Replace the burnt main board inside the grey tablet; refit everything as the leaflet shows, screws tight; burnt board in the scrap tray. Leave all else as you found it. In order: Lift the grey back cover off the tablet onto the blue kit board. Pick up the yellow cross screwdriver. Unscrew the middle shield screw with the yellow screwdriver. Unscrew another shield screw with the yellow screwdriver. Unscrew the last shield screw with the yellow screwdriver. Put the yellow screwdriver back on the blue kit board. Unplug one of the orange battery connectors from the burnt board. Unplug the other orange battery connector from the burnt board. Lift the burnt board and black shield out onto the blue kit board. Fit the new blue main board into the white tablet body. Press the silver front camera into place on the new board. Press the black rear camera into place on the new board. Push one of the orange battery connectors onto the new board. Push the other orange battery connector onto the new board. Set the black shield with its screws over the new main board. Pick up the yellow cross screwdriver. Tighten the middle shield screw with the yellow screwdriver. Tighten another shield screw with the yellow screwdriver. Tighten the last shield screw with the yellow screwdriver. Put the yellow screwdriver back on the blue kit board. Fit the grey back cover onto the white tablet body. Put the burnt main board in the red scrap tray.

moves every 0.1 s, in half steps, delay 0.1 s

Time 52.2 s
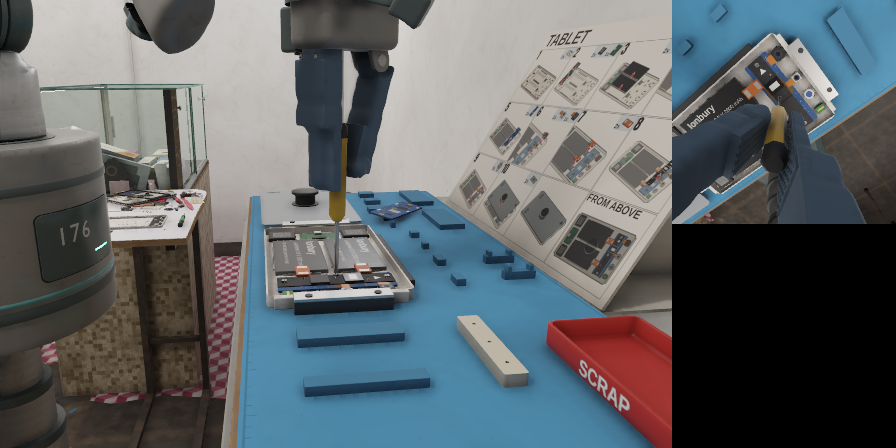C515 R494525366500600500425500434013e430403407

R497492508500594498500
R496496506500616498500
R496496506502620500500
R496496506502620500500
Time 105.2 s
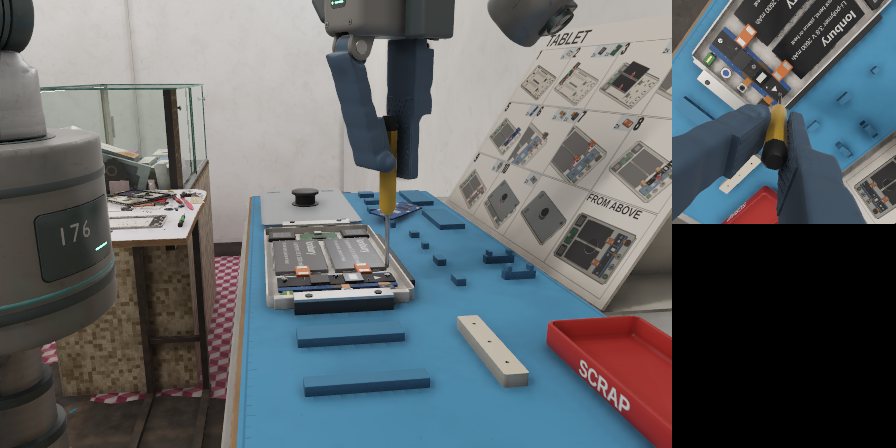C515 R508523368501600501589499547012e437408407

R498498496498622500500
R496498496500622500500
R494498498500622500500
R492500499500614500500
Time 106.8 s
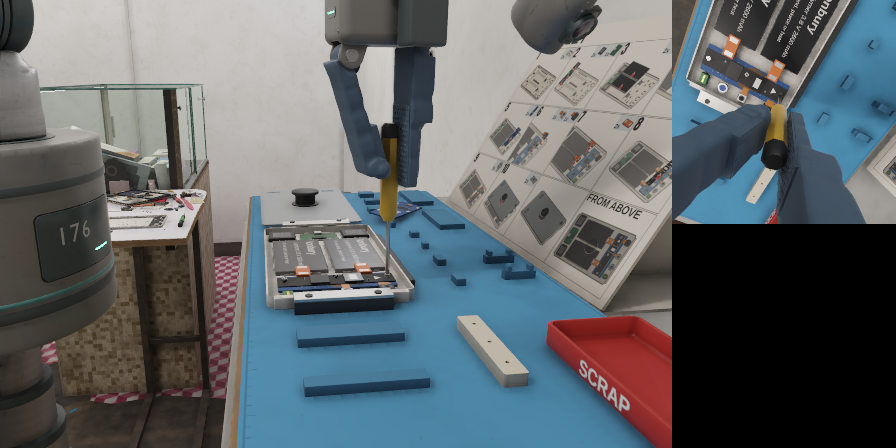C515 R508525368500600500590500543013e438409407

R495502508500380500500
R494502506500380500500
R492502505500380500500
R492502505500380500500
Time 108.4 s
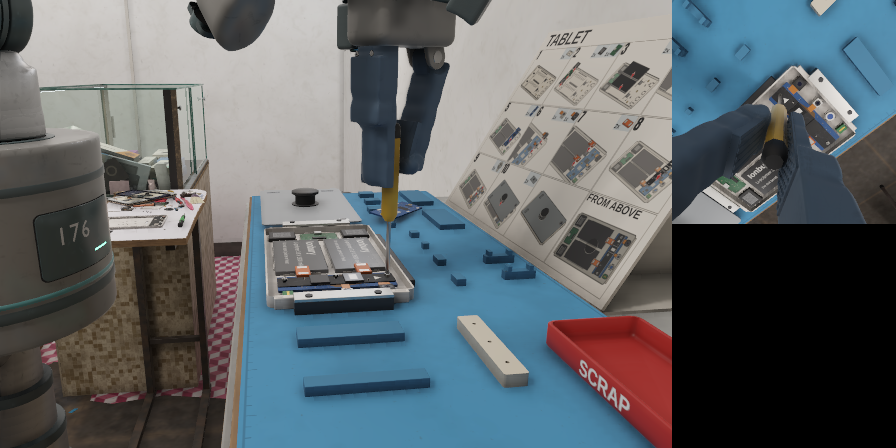C515 R505525367500600501425500434013e436408407

R500502502498496498500
hold
R500500502
R500494502
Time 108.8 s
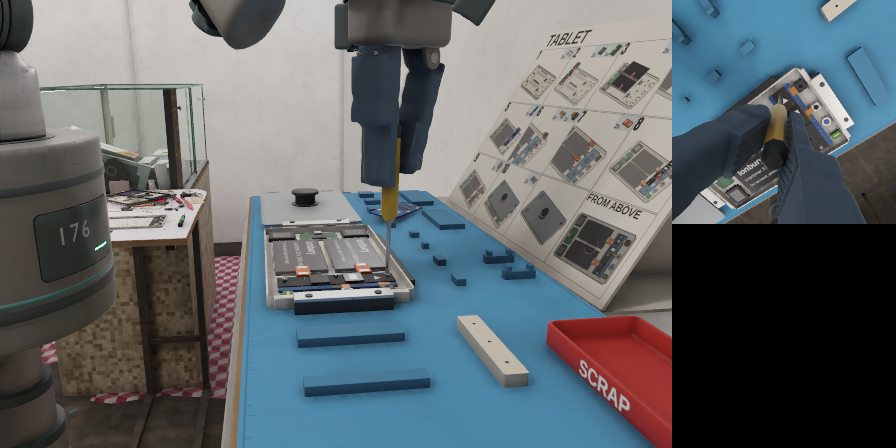C515 R505525367499600500428500431013e436408407

R500486502500504498500
R498486504500530498500
R496490504500562500500
R496496506500592500500
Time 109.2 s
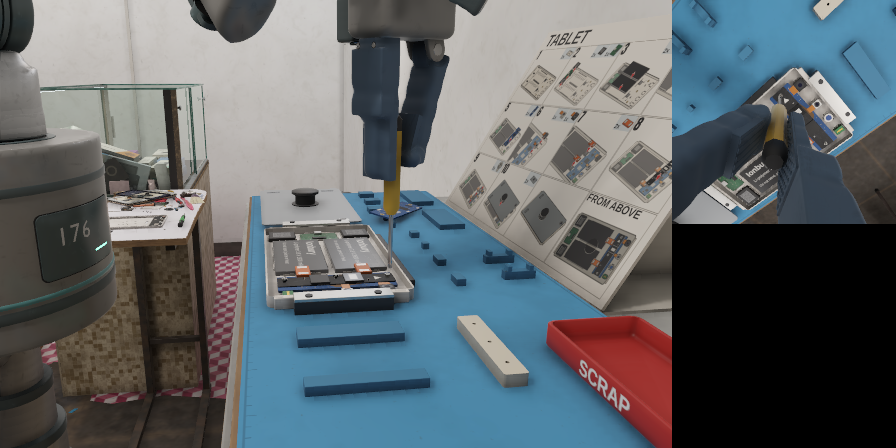C515 R505523367500600500418500442012e435407407

R501498508500612500500
R501498510500620500500
R501498508502622500500
R503496508502622500500
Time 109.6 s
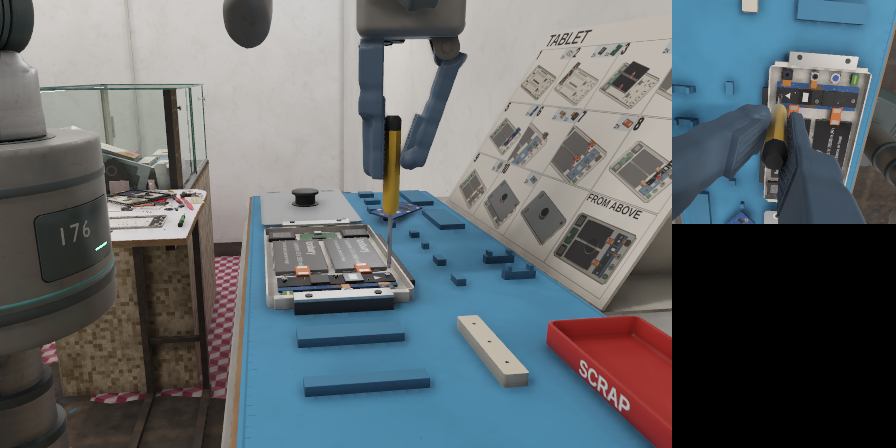C515 R506523368500600500402500519013e435407408

R504496506502622500500
R504498506500622500500
R504498504500622500500
R504496502500622498500
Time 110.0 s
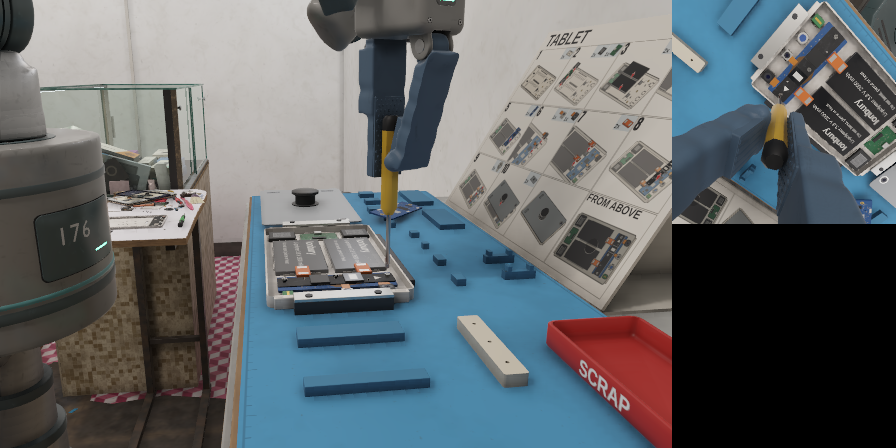C515 R507523369500600500454500589013e436407408

R504496500500622498500
R502496498500622498500
R502498498500622500500
R502498498500622500500
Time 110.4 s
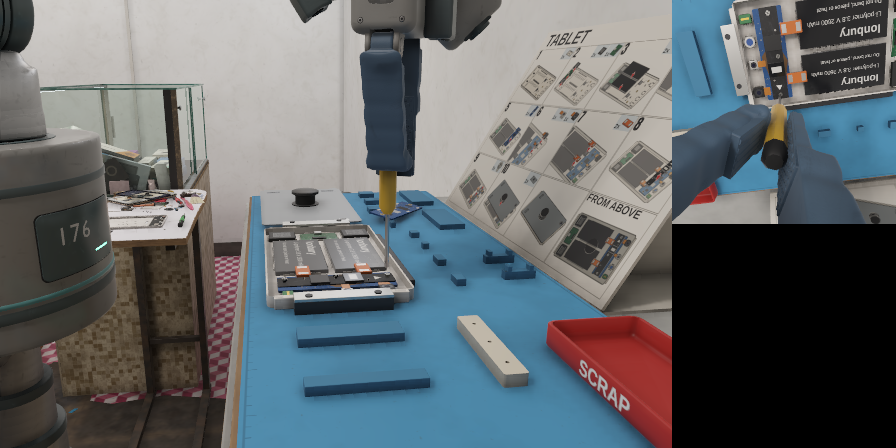C515 R508523368500600500540500591013e436408408

R502498496500622500500
R500496496498622498500
R498496496498622498500
R496496496498622500500
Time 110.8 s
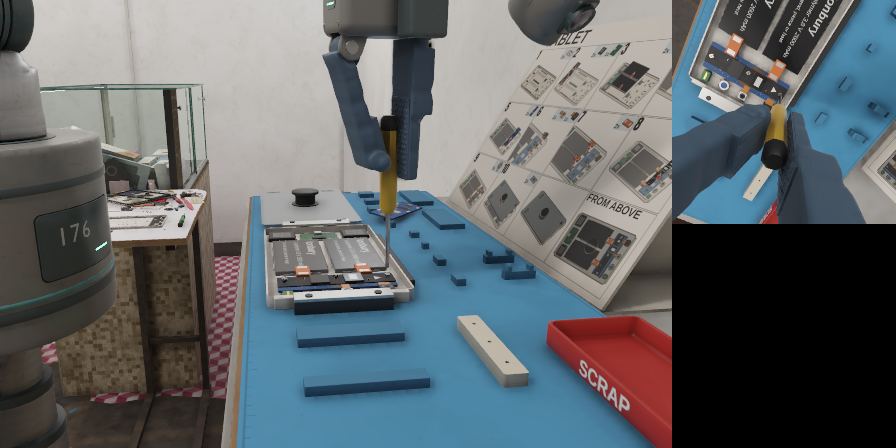C515 R508523367500600500597499526013e437408407

R496498496500622500500
R494500496500622500500
R492500499500614500500
R494500500500574500500
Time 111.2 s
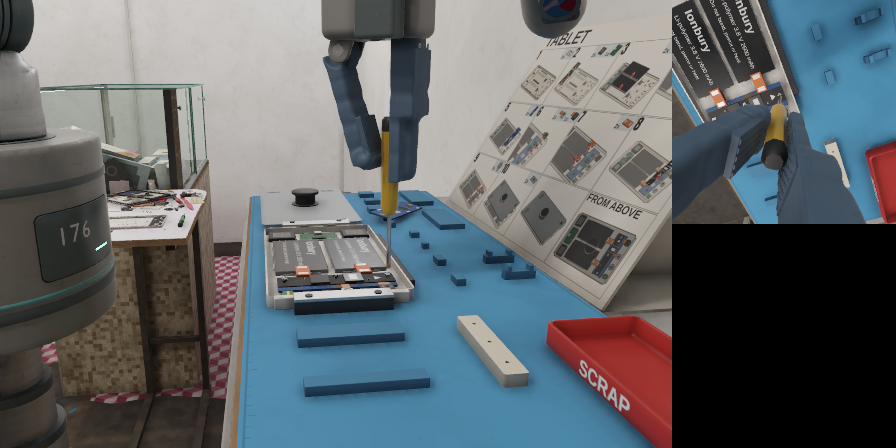C515 R507523366501600500581500441013e436408407

R498500502
R498504502498504502500
R498506502498492502500
R500506504500452500500
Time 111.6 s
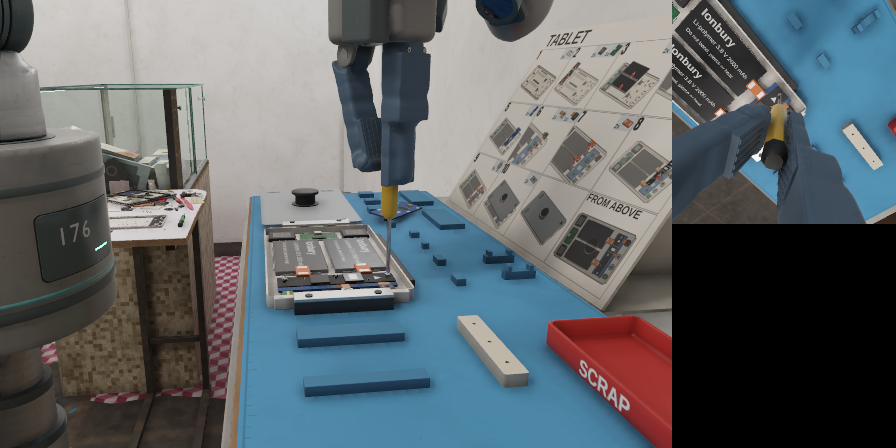C515 R507525366500600500566500425013e437409406

R504502506500408500500
R504502506500386500500
R503500508500382500500
R501500508502380498500
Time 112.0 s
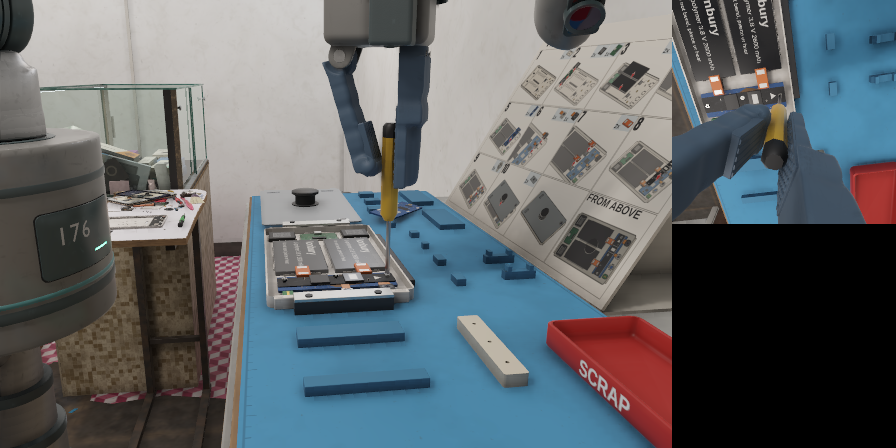C515 R508525367499600500598501480013e438409407

R499500508502380498500
R499502508500380500500
R497502508500380500500
R495502508500380500500
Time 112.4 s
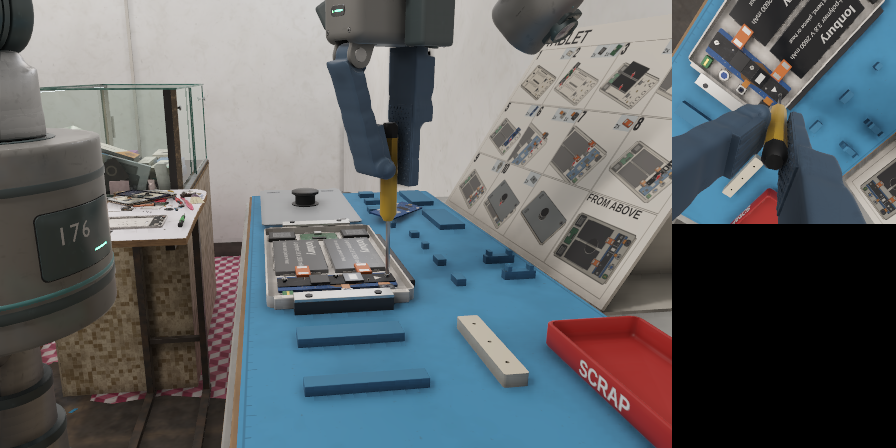C515 R508525368500600500579500562013e437409407

R494500506500380500500
R494502506500380500500
R492502505500380500500
R492502503498380500500
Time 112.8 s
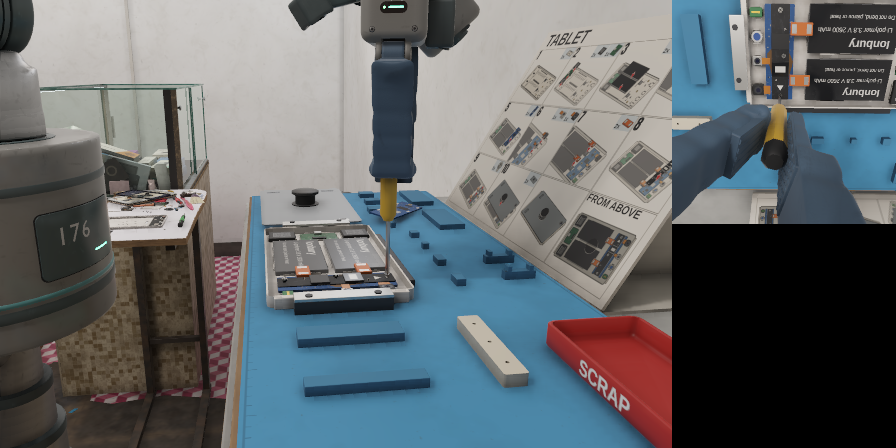C515 R508525369500600500515500599013e437408408

R492502501498380500500
R494502500498380502500
R494502498498380500500
R494502496498380500500
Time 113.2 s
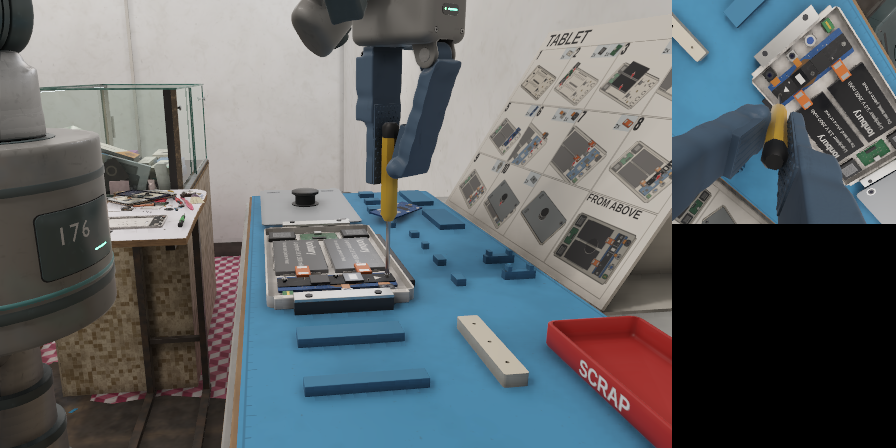C515 R506525369500600501426500568013e436408408

R494502496498380500500
R496502496498380500500
R498502494498382498500
R500502494498382498500
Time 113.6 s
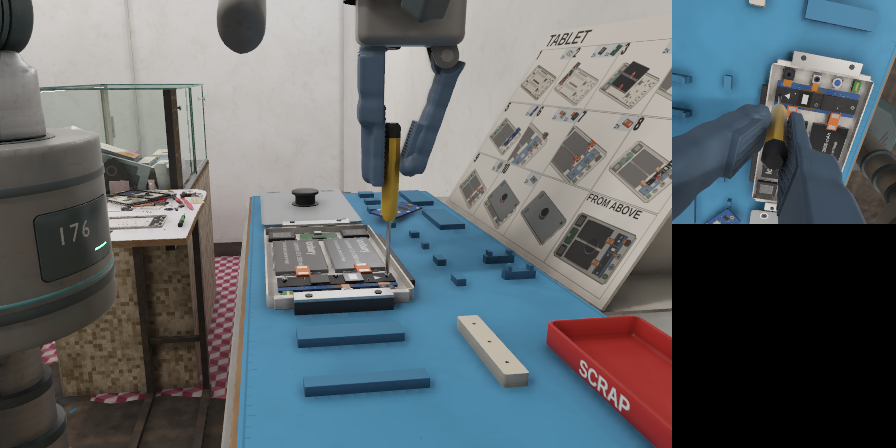C515 R505525368500600501401500488013e436408407

R500502496498388498500
R500502498496428498500
R500502500498472498500
hold
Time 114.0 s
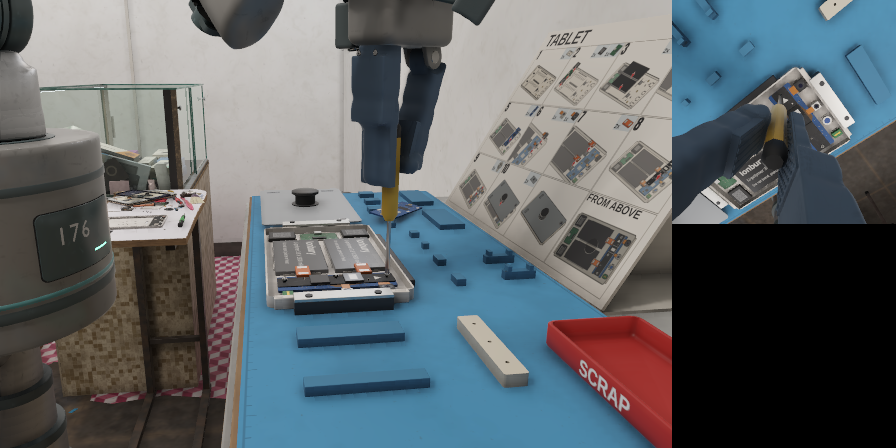C515 R505525367499600500427500431013e436408407

hold
R500494502
R500486502498504498500
R498486504498530498500
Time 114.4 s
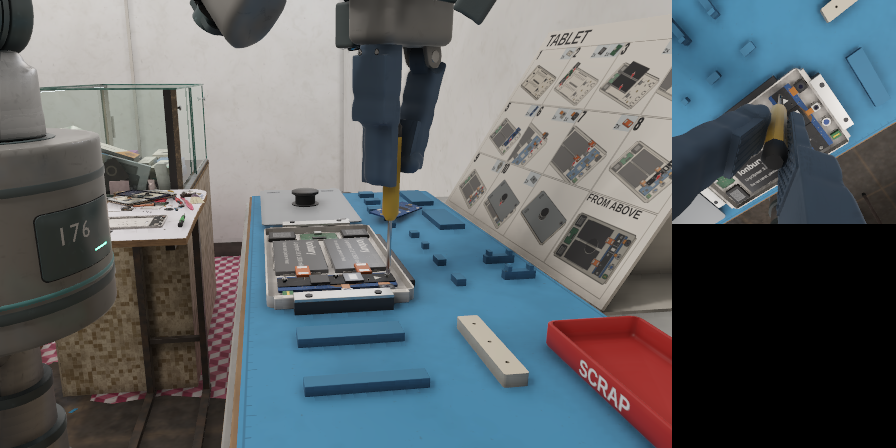C515 R505524367500600500428500431013e436408407

R496490506500562498500
R496496506500592500500
R499498508502612500500
R501498508502620500500
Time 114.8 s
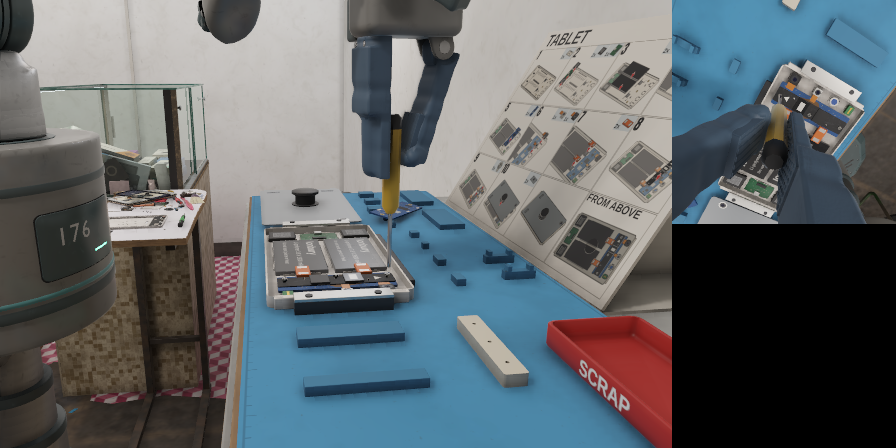C515 R505523368500600500403500475012e435406408

R503496508502622500500
R503496508500622500500
R504498506500622500500
R504498506500622500500
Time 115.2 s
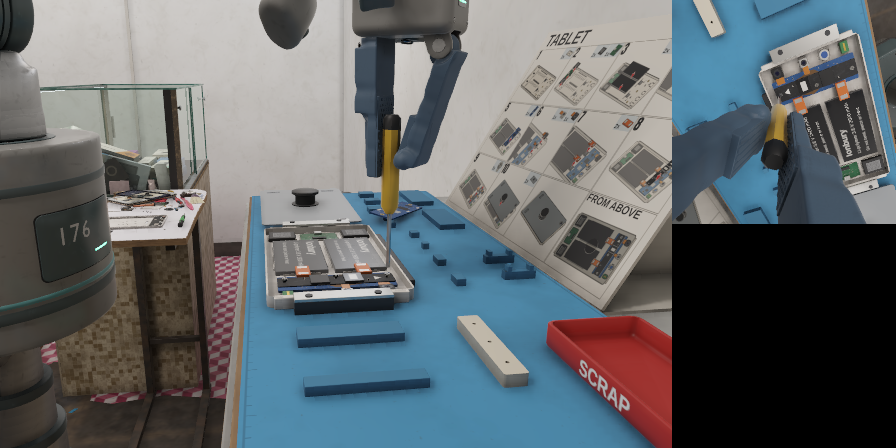C515 R506523369500600500420500560013e435407408

R504498504502622498500
R504496502500622498500
R504496500500622498500
R504496500500622500500
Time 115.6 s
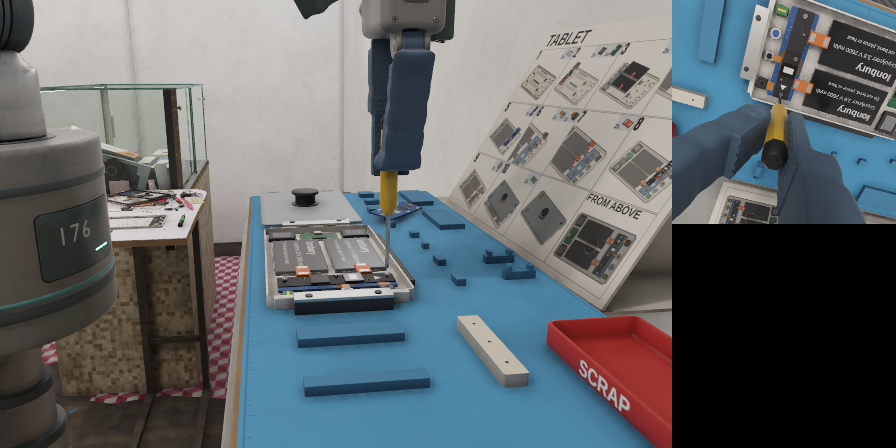C515 R507523369500600500497500600013e436407408

R502498498500622500500
R502498496500622498500
R500496496500622498500
R498496496500622498500
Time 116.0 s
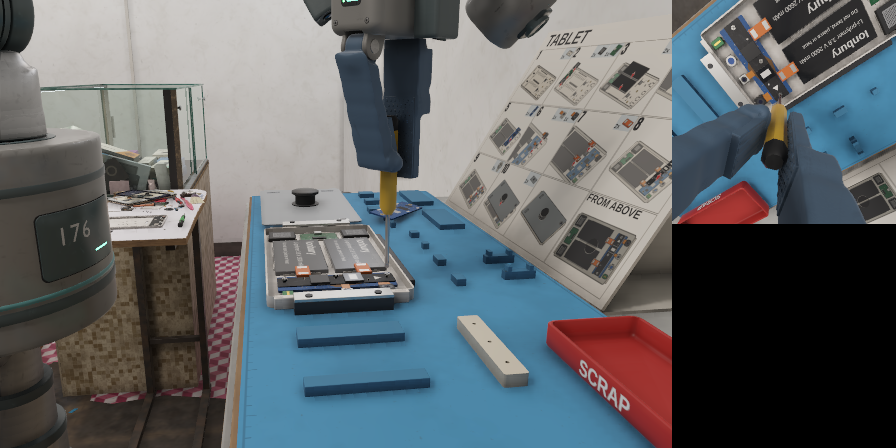C515 R508523368500600501576499565013e437408407

R498496496498622500500
R498498496498622500500
R496498496500622500500
R494500498500622500500
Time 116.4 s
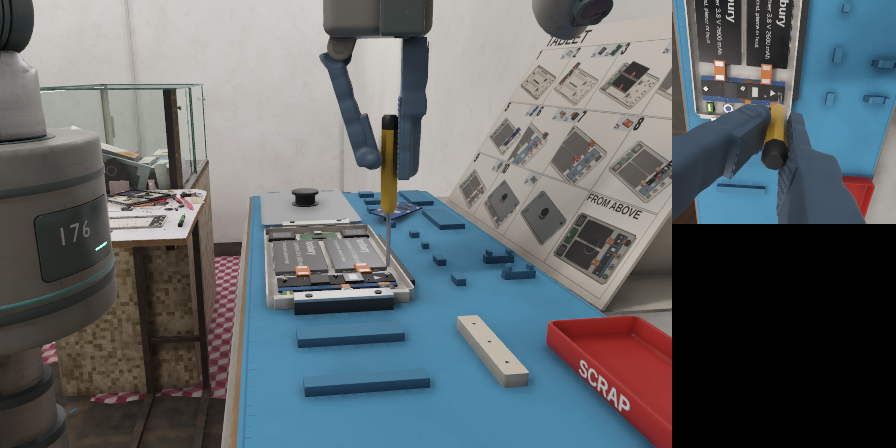C515 R508523367501600500598499481013e437408407

R492500499500614500500
R494500500498574500500
R496500502
R498504502500504502500
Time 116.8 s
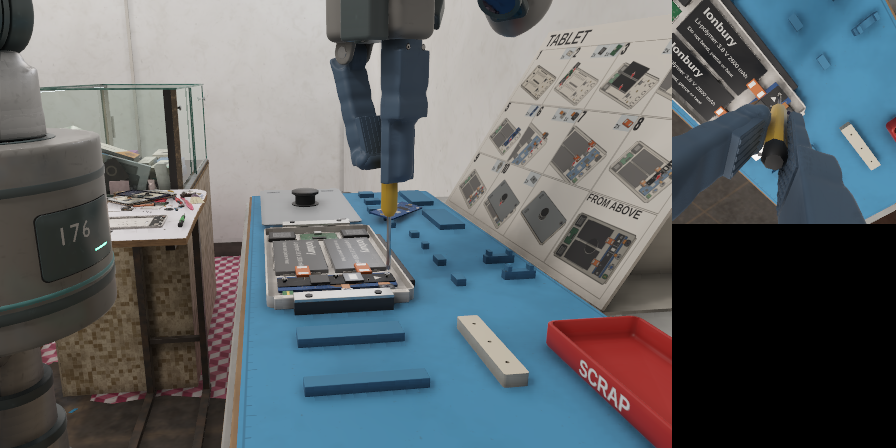C515 R507524366501600500566499425013e436408407

R500508502500492502500
R502504502500454500500
R502502506500408498500
R503502508500384498500
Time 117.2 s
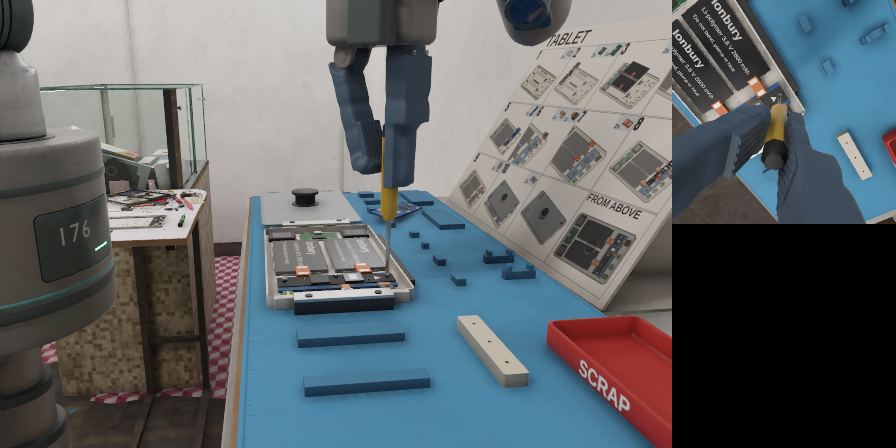C515 R507525366500600500581500441013e437409406

R503502508500380500500
R501502508500380500500
R499502508502380500500
R497502508500380500500
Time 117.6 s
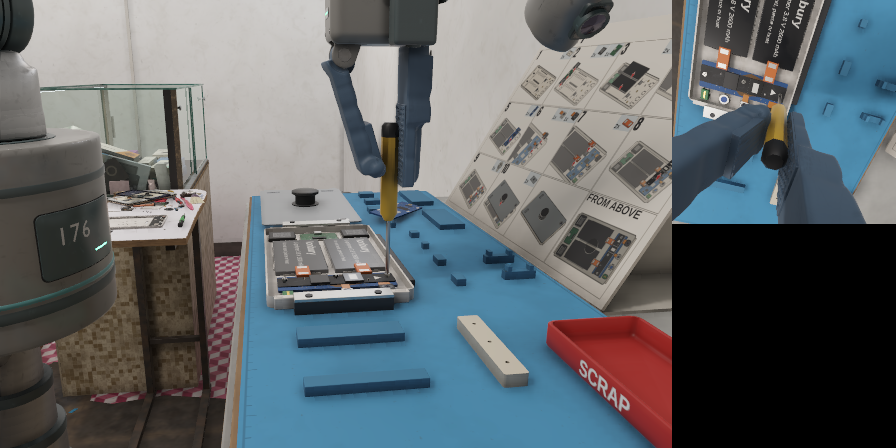C515 R508525367500600500597500523013e438409407

R497502508500380500500
R497502508500380500500
R494502506500382502500
R492502507500380502500
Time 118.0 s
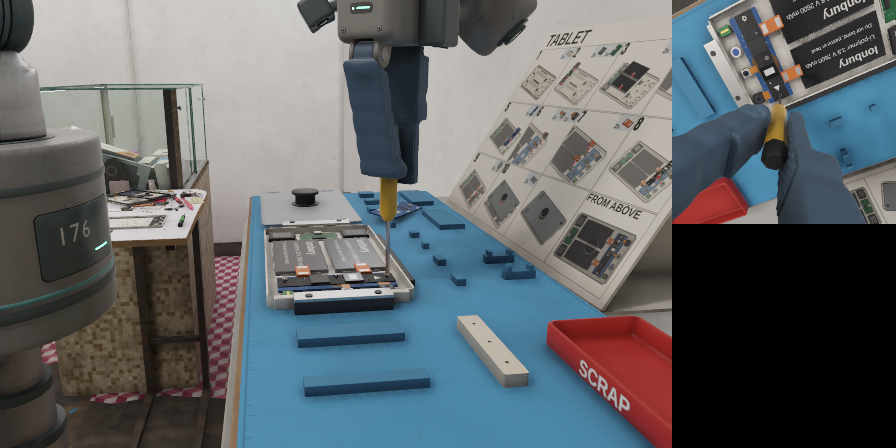C515 R508525368501600500555500584013e437408407

R492502505500380500500
R490502503500380500500
R492502503498380500500
R492502501498380500500
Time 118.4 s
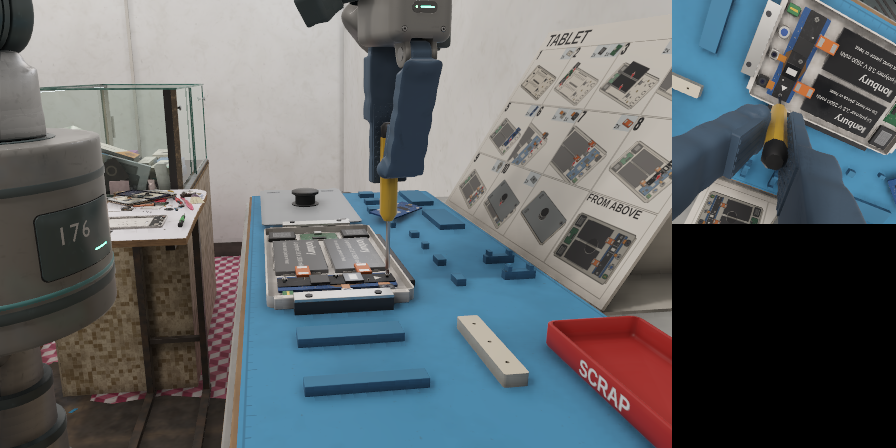C515 R507525369501600501462500592013e436408408

R492502499498380502500
R494502496498380500500
R494502496498380500500
R496502496498380500500
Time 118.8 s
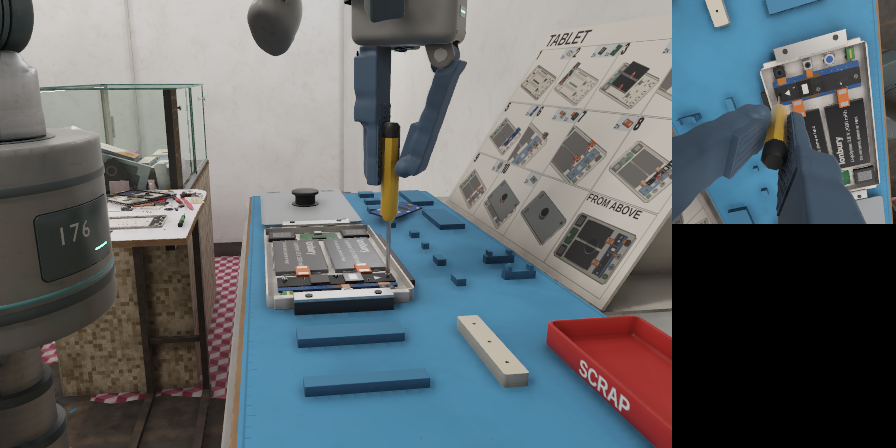C515 R505525369500600501405500531013e436407407

R498502494498380500500
R498502494498380500500
R500502496498388498500
R500502498498428498500
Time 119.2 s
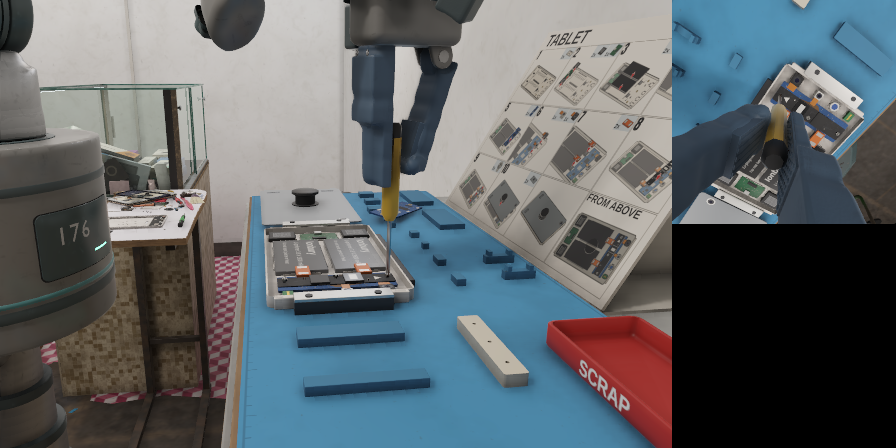C515 R505525367499600501415500448013e436408407

hold
hold
hold
R507488508498504498500
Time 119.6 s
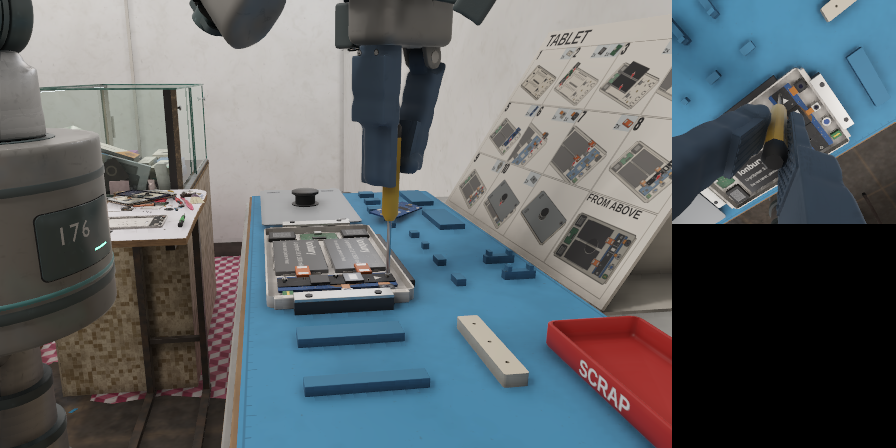C515 R505525367499600500428500431013e436408407

R519478515498512498500
R543476531500528498500
R562484547500544500500
R579488556500552500500
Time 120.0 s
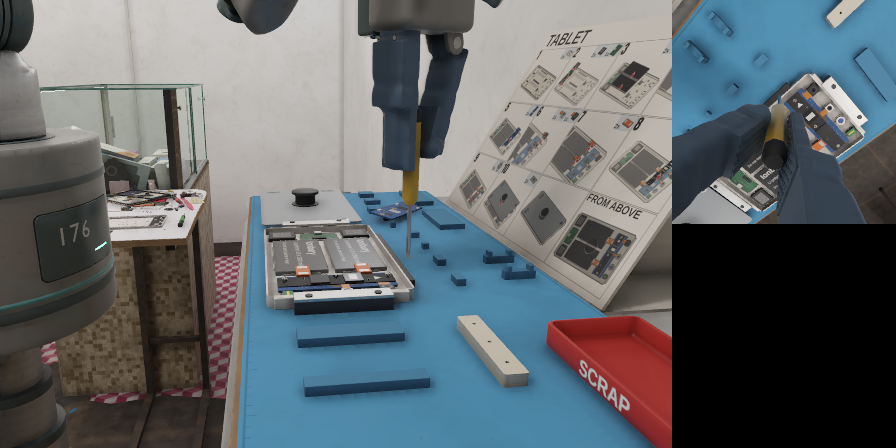C515 R512521371500600500418500442013e437408409

R583490560500554500500
R581492556502554498500
R570500551502550498500
R549514532502530498500
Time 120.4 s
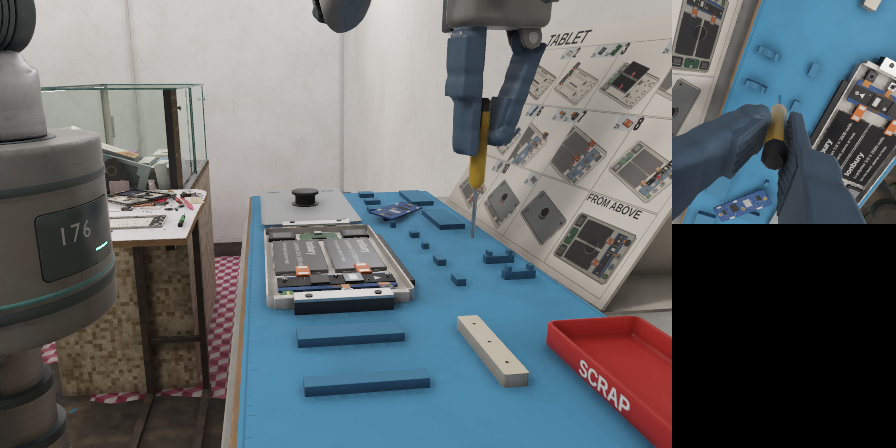C515 R529520382499600500402499478013e447415414

R527522516500512498500
R510516505
hold
hold
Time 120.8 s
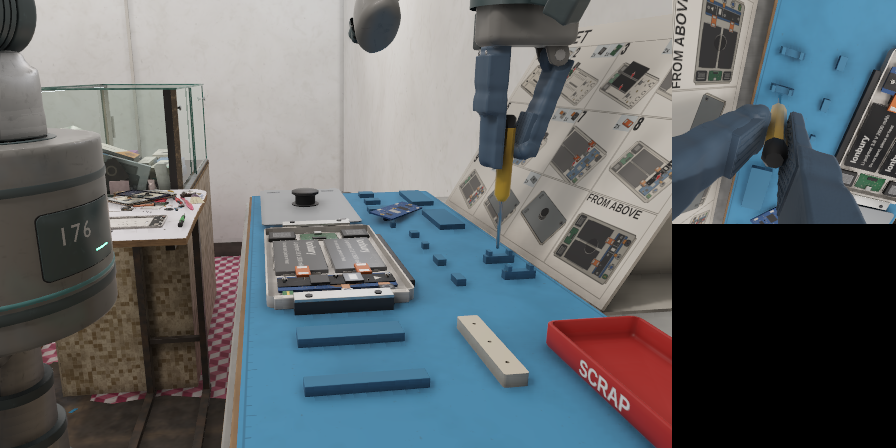C515 R535524386500600500401500488013e452421415

hold
hold
R498510500
R498520500500498500507
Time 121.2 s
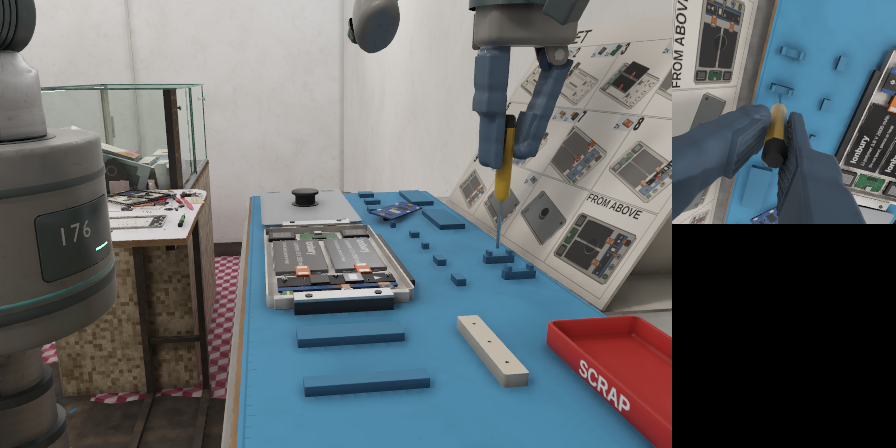C515 R535524386500600500401500488013e452421415

R498518500
R498508500
R496506500
R496510502
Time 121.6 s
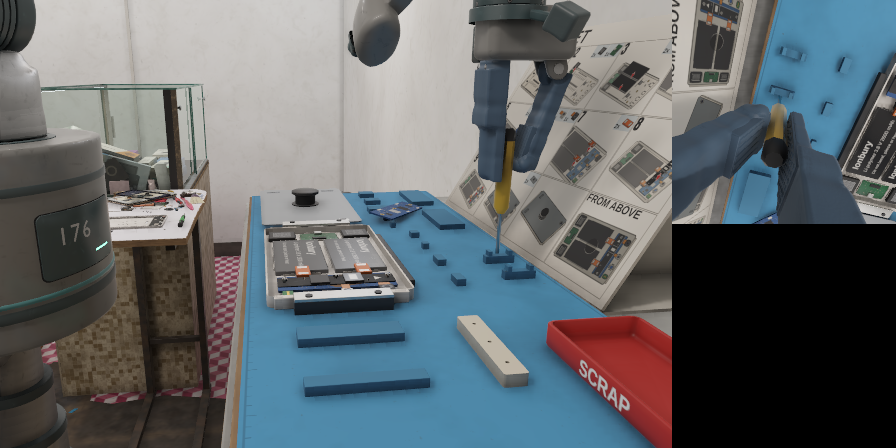C515 R535527385500600500401500487013e453422414

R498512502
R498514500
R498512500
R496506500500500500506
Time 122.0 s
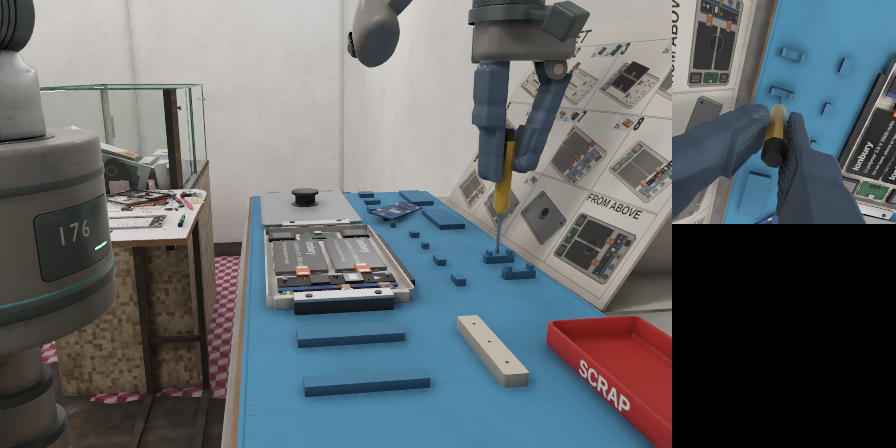C515 R535527385500600500401500487013e453422414

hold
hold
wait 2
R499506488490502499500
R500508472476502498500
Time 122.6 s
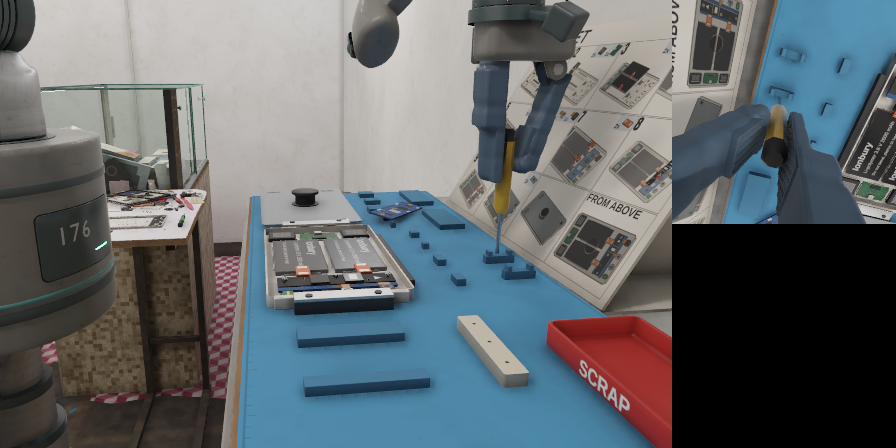C515 R535527385500600500401500487013e453422414

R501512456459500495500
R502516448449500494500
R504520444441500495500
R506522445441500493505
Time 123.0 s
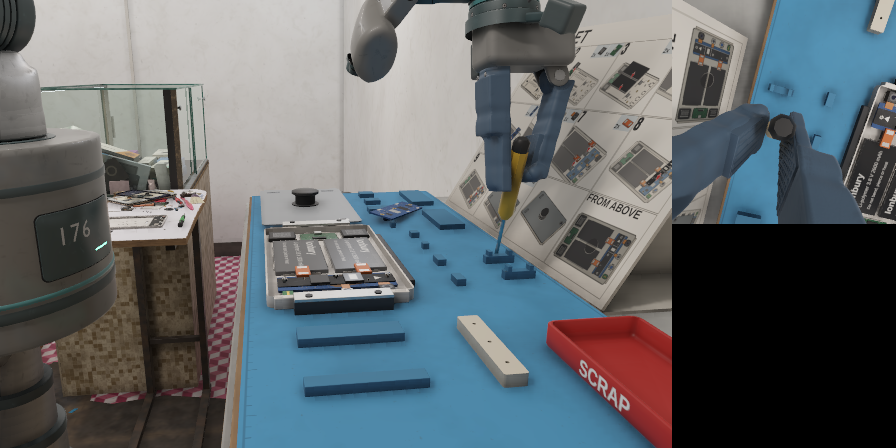C515 R535529377503597476401500488014e453421418

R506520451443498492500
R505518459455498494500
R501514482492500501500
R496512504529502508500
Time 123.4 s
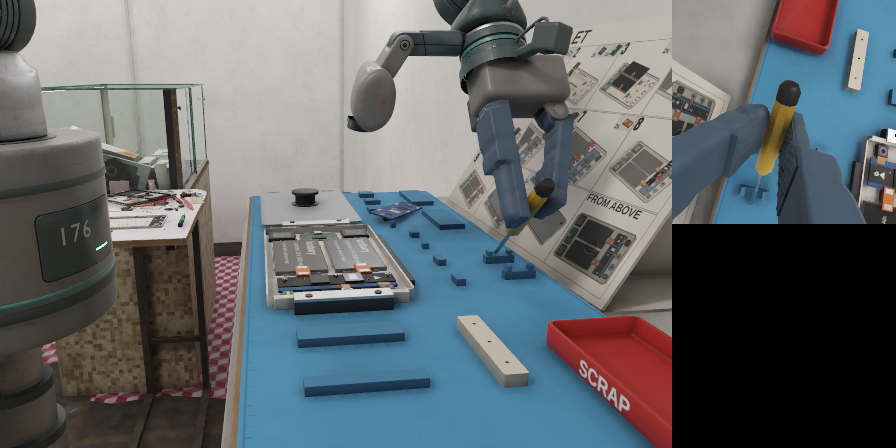C515 R537534367507582443401500487013e457424422

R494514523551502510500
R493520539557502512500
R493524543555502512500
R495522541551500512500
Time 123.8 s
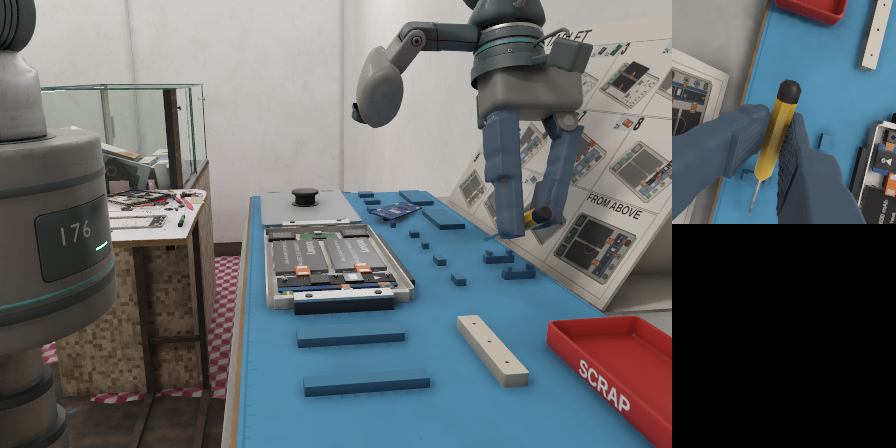C515 R536538370500595468401496488013e457428416

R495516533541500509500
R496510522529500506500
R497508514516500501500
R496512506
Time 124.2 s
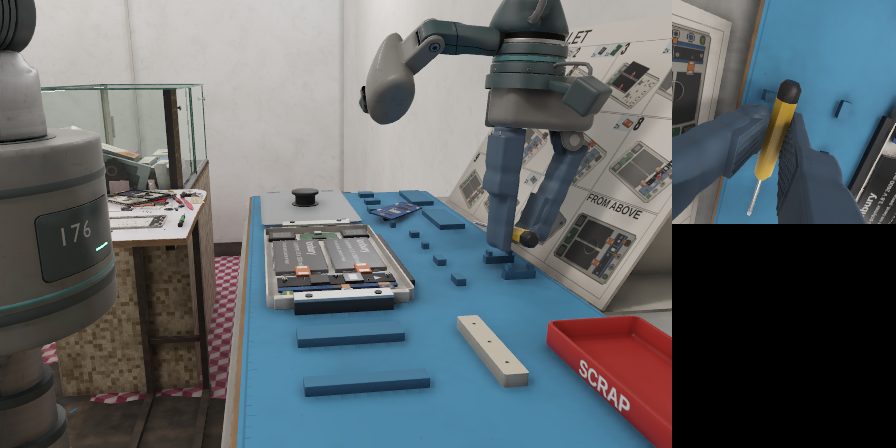C515 R535542377493600496401493487013e459435410

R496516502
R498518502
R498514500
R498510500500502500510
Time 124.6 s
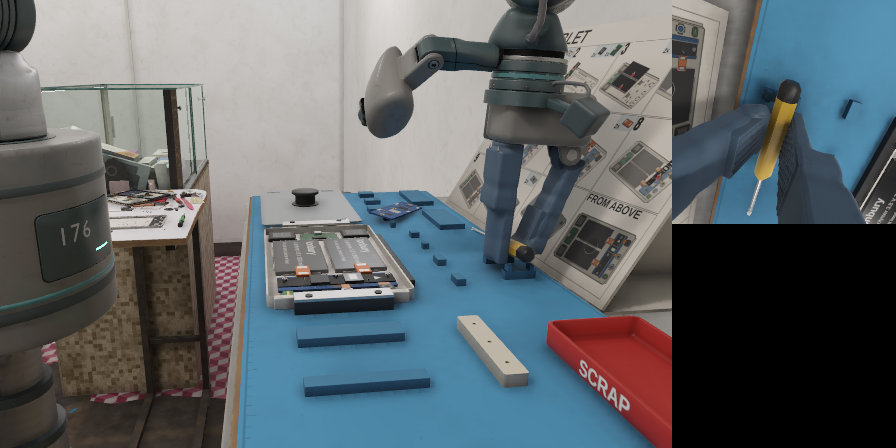C515 R535546377494600499401494487013e460437409

R496504502500502500507
R496502502
hold
hold
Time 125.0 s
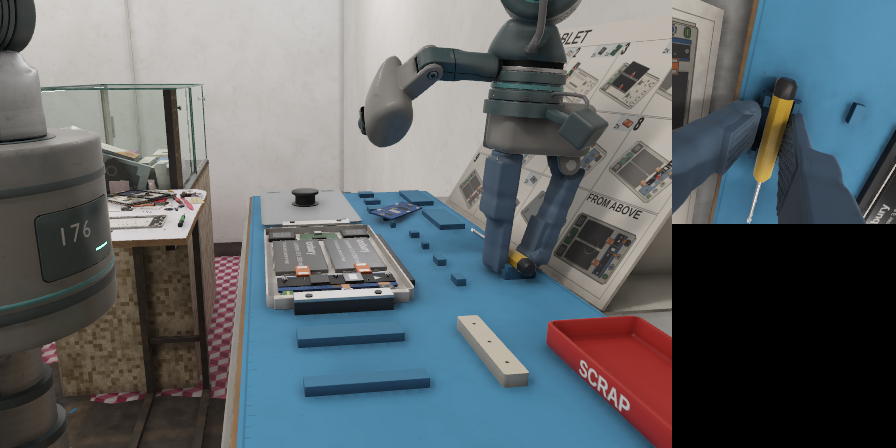C515 R535547377493600499401493488020e460438409

hold
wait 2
R498476502
R492460501500500500505
R466460497500500498500
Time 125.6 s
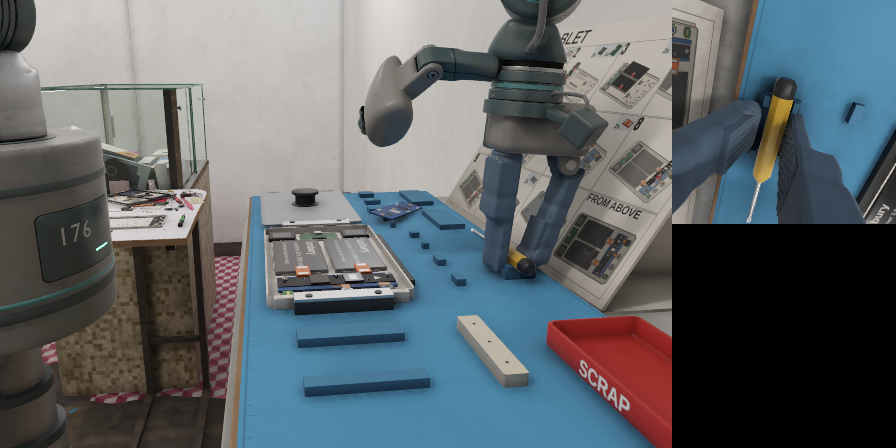C515 R535547377493600499401493488020e460437409

R435474493500502496510
R415482489502504494500
R405486487502504494500
R409492489502504494500
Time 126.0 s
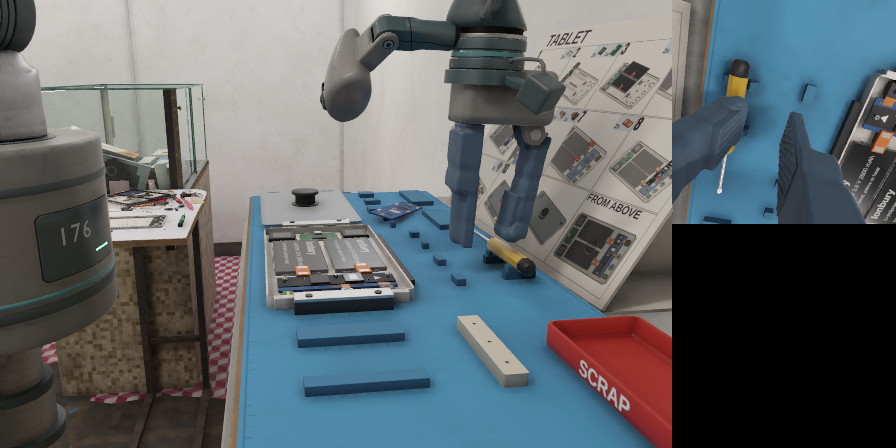C515 R524540376496600500401496489030e452424408

R419498492500504494510
R430508498500504496500
R438514499500504498500
R450514502500504498500
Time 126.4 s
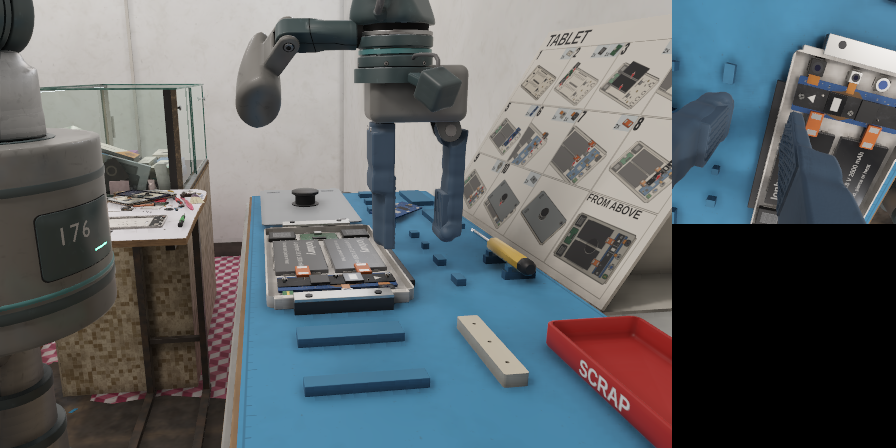C515 R508540374501600500400501492040e442413407

R462510501
R476506502500502500500
R490500503
hold
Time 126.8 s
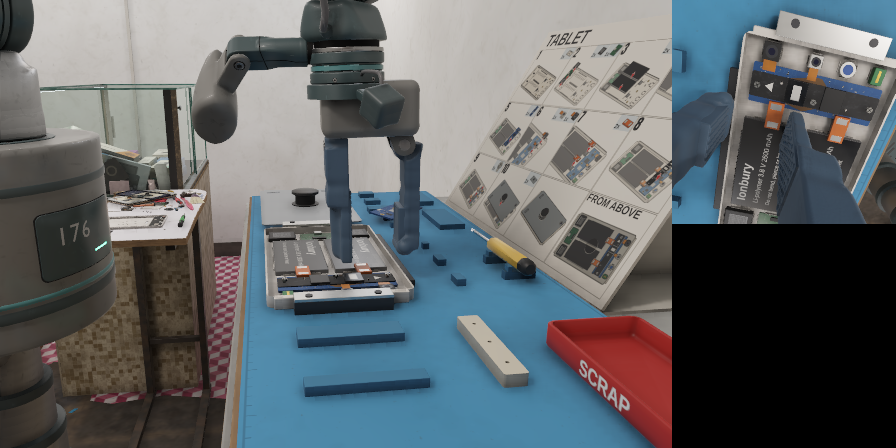C515 R498543374503600500400503494040e438410406

hold
R500506506500506500500
R501516508500510500500
R503514508500508500500
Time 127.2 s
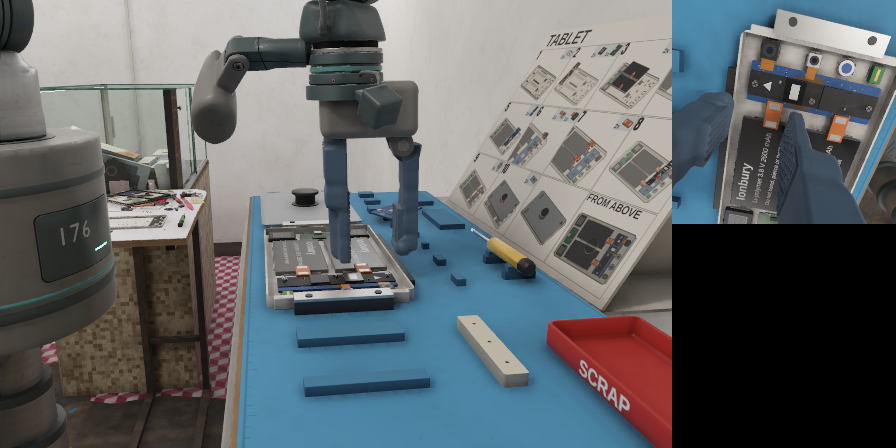C515 R499544374503600500400503496040e439410406

R506504506
R510498503
R512496503
R512494503
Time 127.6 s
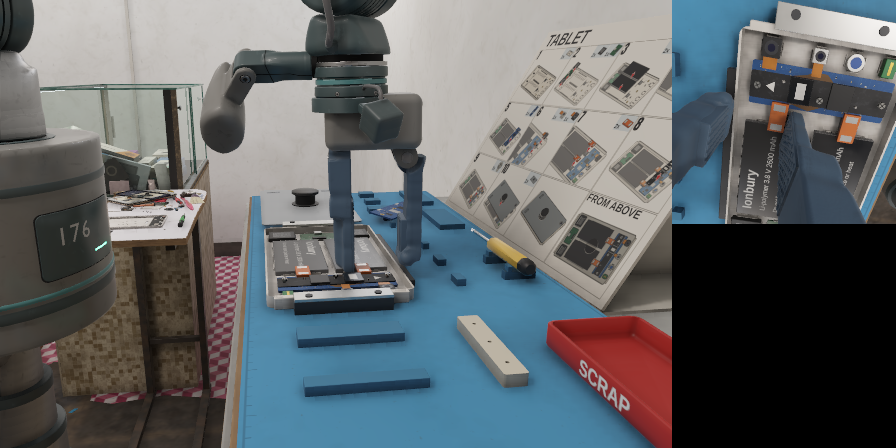C515 R500546375502600500400502499040e440412406

hold
R498492502
R498492502
R500492502
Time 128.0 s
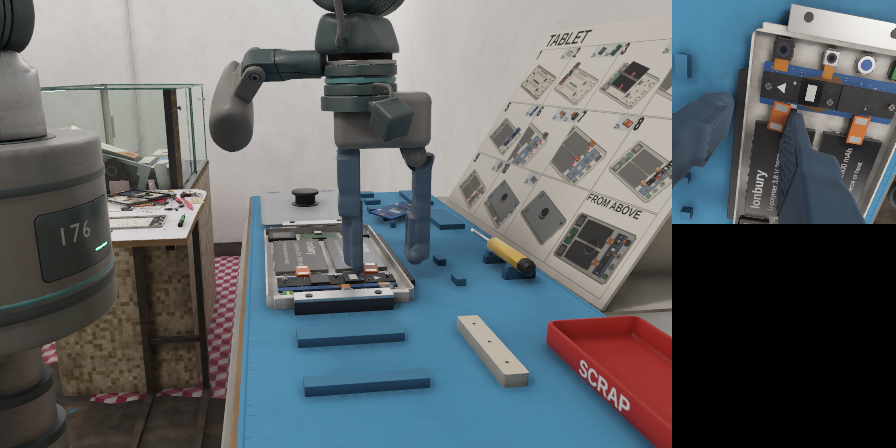C515 R501546375503600500400503499040e441412407

R500494502
R498494500
R496492500
R490490499500494500500
